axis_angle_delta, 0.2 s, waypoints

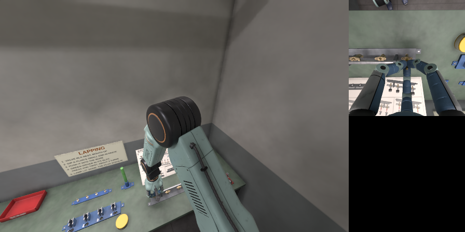R 387 2 95, 0 0 -100, 76 65 0, 1, tips 0 -8 146, 8 4 146, -7 4 146. Base. Camera 41 152 800, 67 -56 -49, -64 -77 0

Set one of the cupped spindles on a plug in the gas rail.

position: -0.1 -0.1 -0.4; gripper: 0.0; thumb: 0.0 0.6 -0.3; index: -0.8 -0.4 -0.4; middle: 0.7 -0.3 -0.4
